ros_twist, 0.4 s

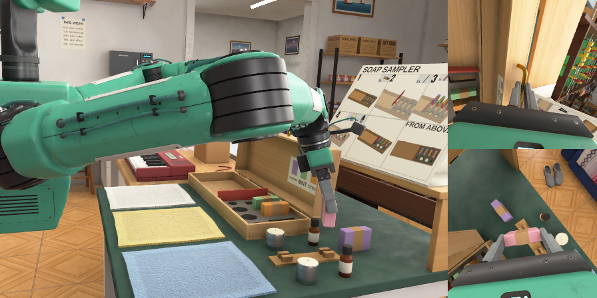R 668 -281 132, 27 -14 -95, -48 -88 -1, 75. L 767 112 247, 57 -1 -82, 82 -1 57, 9. Base. Camera 154 -957 379, 36 92 -17, 93 -36 5

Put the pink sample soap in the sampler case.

right_twist: {linear: {x: 0.000, y: 0.000, z: 0.000}, angular: {x: 0.00, y: 0.00, z: 0.00}}
right_gripper: {position: 0.070}
left_twist: {linear: {x: 0.002, y: -0.001, z: -0.001}, angular: {x: 0.01, y: 0.01, z: -0.02}}
left_gripper: {position: 0.028}
cmd_vel: {linear: {x: 0.000, y: 0.000}, angular: {z: 0.000}}
